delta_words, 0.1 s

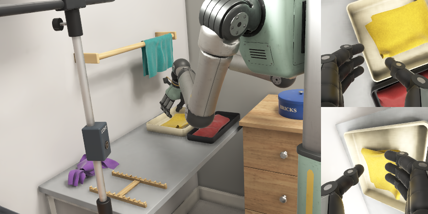R 116 520 1703, -42 86 30, 65 51 -56, 36, tips 0 -28 145, 23 25 147, 0 26 147, -23 26 147. L 8 517 1536, -22 91 36, 85 0 52, 36, tips 0 28 145, 23 -26 147, 0 -26 147, -23 -26 147. Base. Camera 1393, -3 31 95, 100 9 0

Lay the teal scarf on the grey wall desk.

R right 1 up 3 away 1 tipaway 2 tipleft 1 open 1t500500500i500500500m500500500r500500500 L left 1 up 2 near 2 tipnear 1 cw 9 tipleft 2 open 1t500500500i500500500m500500500r500500500 B500500500
